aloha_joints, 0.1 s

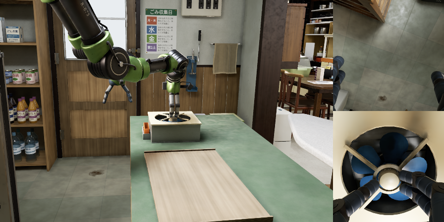R joints -29 26 68 30 -68 127, 574 109 103, 0 -1 -100, -24 -97 1, 29, tips 0 -22 145, 12 24 147, -12 24 147. L joints 41 32 52 -27 -114 -45, 441 593 68, 0 0 -100, -100 0 0, 126, tips 0 75 145, 12 -74 147, -12 -74 147. Torso joints 720. Base. Camera 65 -1089 427, 36 90 -24, 93 -37 2
[0.712, 0.562, 0.909, -0.477, -1.991, -0.792, 1.00, 0.000, 0.075, 0.145, 0.012, -0.074, 0.147, -0.012, -0.074, 0.147, -0.503, 0.453, 1.188, 0.529, -1.183, 2.224, 0.23, 0.000, -0.022, 0.145, 0.012, 0.024, 0.147, -0.012, 0.024, 0.147, 0.720, 0.000, 0.000, 0.000]

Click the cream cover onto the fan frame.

[0.711, 0.569, 0.895, -0.476, -1.987, -0.788, 1.00, 0.000, 0.075, 0.145, 0.012, -0.074, 0.147, -0.012, -0.074, 0.147, -0.504, 0.462, 1.139, 0.534, -1.154, 2.206, 0.25, 0.000, -0.025, 0.146, 0.012, 0.024, 0.146, -0.012, 0.024, 0.146, 0.719, 0.000, 0.000, 0.000]
